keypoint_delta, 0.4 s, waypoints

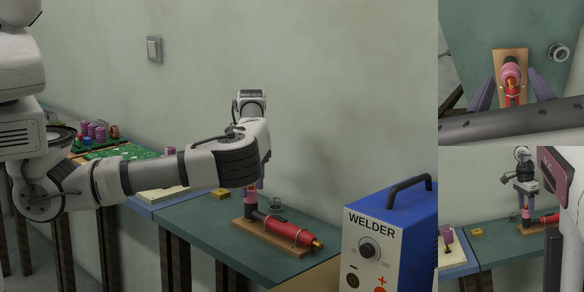R 73 545 1337, 0 100 0, 65 0 76, 57. Camera 1467, 0 31 95, 100 2 0

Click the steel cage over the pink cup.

R501481500526501486473501516
